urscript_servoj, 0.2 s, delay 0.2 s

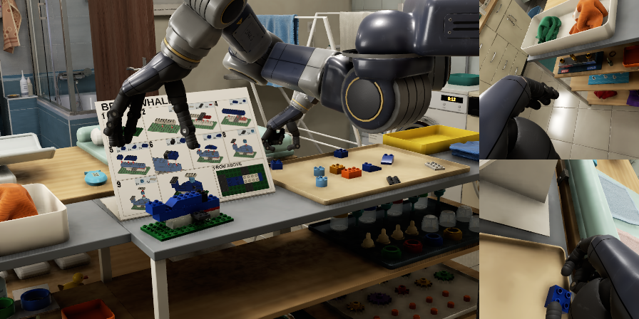R joints 78 83 -96 59 116 -57 -54, 506 -521 62, -1 0 -100, 91 42 -1, 20, tips 17 23 107, 17 72 107, 6 43 74, -10 40 66, -21 39 60. L joints -24 101 60 115 -74 -112 -83, 401 332 292, 0 0 -100, -100 0 0, 96, tips 15 12 123, 21 -106 124, 4 -106 125, -13 -107 122, -28 -104 102. Torso joints 581. Base. Camera -71 1100 487, 39 -89 -25, -92 -39 -3
servoj([1.3645, 1.4466, -1.6765, 1.0307, 2.0286, -0.9906, -0.9423]) # right
rq_move(202) # right
set_thumb([0.017, 0.023, 0.107]) # right
set_index([0.017, 0.072, 0.107]) # right
set_middle([0.006, 0.043, 0.074]) # right
set_ring([-0.010, 0.040, 0.066]) # right
set_little([-0.021, 0.039, 0.060]) # right
servoj([-0.4262, 1.7578, 1.0494, 2.0102, -1.2911, -1.9490, -1.4495]) # left
rq_move(0) # left
set_thumb([0.015, 0.012, 0.123]) # left
set_index([0.021, -0.106, 0.124]) # left
set_middle([0.004, -0.106, 0.125]) # left
set_ring([-0.013, -0.107, 0.122]) # left
set_little([-0.028, -0.104, 0.102]) # left
set_torso([0.581])
set_base([0.000, 0.000, 0.0000])

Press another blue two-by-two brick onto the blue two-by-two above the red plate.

servoj([1.1270, 1.4032, -1.5752, 0.5659, 2.0839, -1.1664, -1.2432]) # right
rq_move(201) # right
set_thumb([0.017, 0.022, 0.106]) # right
servoj([-0.4248, 1.7596, 1.0470, 2.0134, -1.2938, -1.9522, -1.4536]) # left
set_base([0.000, 0.000, 0.0001])
